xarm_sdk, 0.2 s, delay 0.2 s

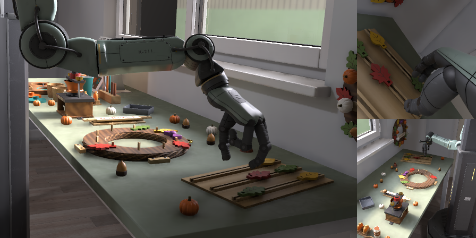R 449 350 79, -1 1 -100, 99 12 -1, 54, tips 19 19 149, 31 93 150, 8 92 150, -13 49 80. Base. Camera 1035 -559 380, -64 74 -20, 75 66 5
arm.set_servo_cartesian([448.8, 350.3, 79.0, -179.6, -0.6, 97.1])
arm.set_gripper_position(400)
arm.move_thumb(19.5, 19.4, 148.9)
arm.move_index(31.3, 92.9, 150.1)
arm.move_middle(8.5, 92.5, 149.8)
arm.move_ring(-13.4, 48.5, 79.5)
base.move(0.0, 0.0, 0.0)

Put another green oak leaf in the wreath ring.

arm.set_servo_cartesian([480.2, 320.9, 68.5, -180.3, 0.0, 81.1])
arm.set_gripper_position(404)
arm.move_thumb(19.6, 19.1, 148.9)
arm.move_index(31.3, 93.6, 150.1)
arm.move_ring(-13.3, 48.5, 79.6)
base.move(0.1, 0.0, 0.0)
